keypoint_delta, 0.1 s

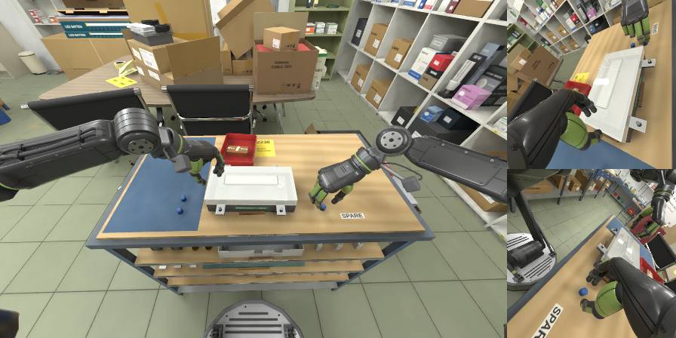R 215 446 296, 0 100 0, -99 0 -16, 35, tips 15 22 125, 23 71 126, 6 72 126, -10 40 66, -21 39 60. L -123 380 337, 0 100 1, -69 1 -73, 34, tips 15 -23 124, 24 -72 125, 6 -71 125, -10 -40 66, -21 -39 60. Base. Head 0 46. Camera 496, 0 72 69, 100 0 0

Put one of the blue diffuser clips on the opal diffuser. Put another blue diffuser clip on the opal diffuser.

R500500500496499500505499501t500500500i500501499m500500499r500500500l500500500 L457502497487500509514500490t500500500i500501500m500499501r500500500l500500500 B500500500
